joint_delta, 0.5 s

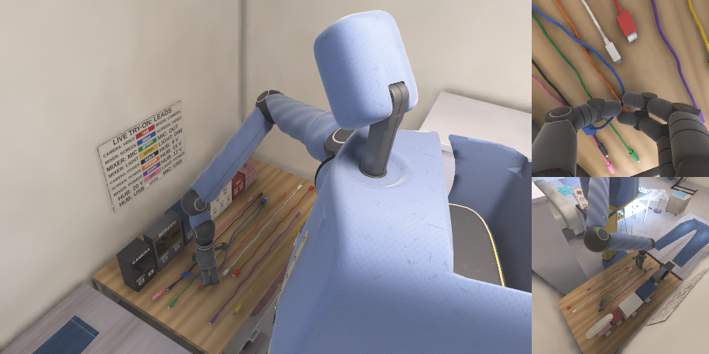R joints 67 55 -109 115 -59 -28 14, 515 -320 32, 1 0 -100, -65 76 -1, 0, tips 0 -10 157, 15 12 158, -15 5 160. Torso joints 914. Base. Camera 96 514 1234, 19 -76 -61, -96 -28 4

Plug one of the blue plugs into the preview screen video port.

R502497485517503491318500t500502499i500500500m500496498 B500500500
